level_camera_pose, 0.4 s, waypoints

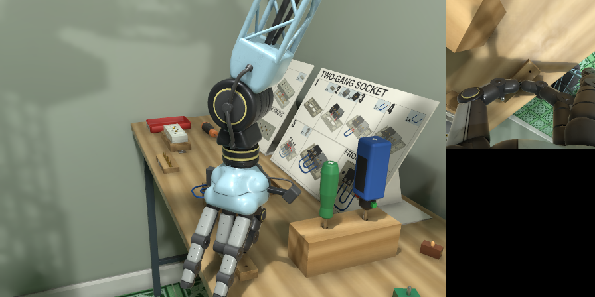R 29 431 622, 0 100 0, -51 0 -86, 2, tips 0 -15 158, 30 117 163, 0 10 160, -30 117 163. Camera 459, 0 35 94, 100 0 0
R507608405500600500449500414002t500500500i500500500m500500500r500500500

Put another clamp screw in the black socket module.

R507603405500600500449500414000t500502499i500498501m500497498r500491506
